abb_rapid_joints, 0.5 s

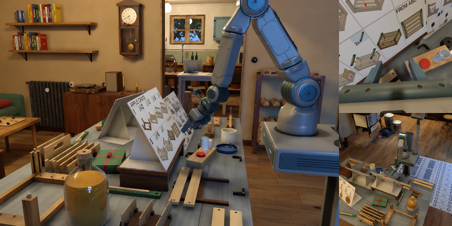R joints -16 27 -9 141 49 -29 -8, 504 -32 206, 54 -35 -77, -55 -83 -1, 60. Torso joints 603. Camera 344 1156 563, 20 -95 -23, -98 -21 0
MoveAbsJ [-16.0,27.5,-8.5,141.1,49.3,-29.3,-8.4], vmax, fine, tool0;
g_MoveTo 59.6;
Set_torso [603.4];

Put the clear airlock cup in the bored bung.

MoveAbsJ [-1.3,32.4,-8.9,144.6,42.2,-34.8,3.1], vmax, fine, tool0;
